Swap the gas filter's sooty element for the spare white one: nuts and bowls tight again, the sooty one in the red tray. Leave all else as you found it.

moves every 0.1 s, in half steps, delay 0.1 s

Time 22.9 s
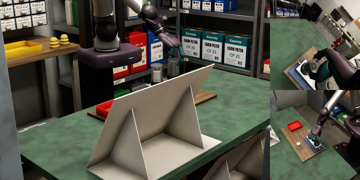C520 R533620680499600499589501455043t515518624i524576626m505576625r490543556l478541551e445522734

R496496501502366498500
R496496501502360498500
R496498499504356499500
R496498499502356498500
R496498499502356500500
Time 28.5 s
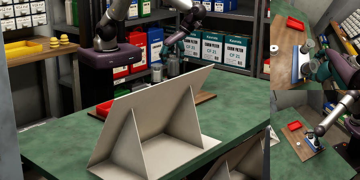C520 R533620681500600500401500484049t515514625i524579626m507577626r490540566l479539559e496533739

Rt500504500i500494500m500499500
Rt500502499i500498499m500498499
R498500500500470500500t501511499i499495499m499494498r500500498l500500499
R498500500500426500500t501519497i499491498m499490497r500500497l500500497
R496498499500388500500t501522496i499488498m500489497
R496496501500370500500t501522496i499487498m500488497r500500497l501500497e419440547
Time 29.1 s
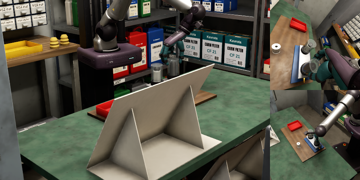C520 R533620680500600500405500470044t515516624i523576626m506575625r490540564l479539558e495531740

R498498502500364500500t501523495r500500497
R498498502498362500500l501501498
R497498504498362500500t501523495i499489498r500500497l500501498
R497498504498362498500
R497498504500374500500r500501497l500500498
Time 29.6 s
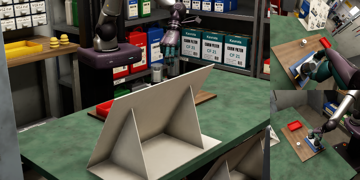C520 R533620680500600500470500405043t515516624i524575626m506574625r490540560l479540554e477520750

R497498504500390498500
R497498504500404498500i499488498l500501498
R497498504498414498500t500521496i499487498r499501498
R495498503498422498500
R496500501500426498500
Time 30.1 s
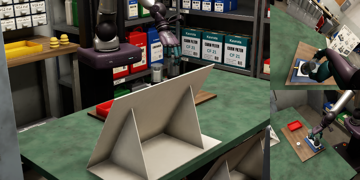C520 R533620680499600501547501412043t516518624i524576626m506575626r490541557l479541552e463516751

R496500501500428498500m500487496r500502499l500501499
R498500502502422498500
R498500502502412498500
R498498502504402499500
R497498504504388499500
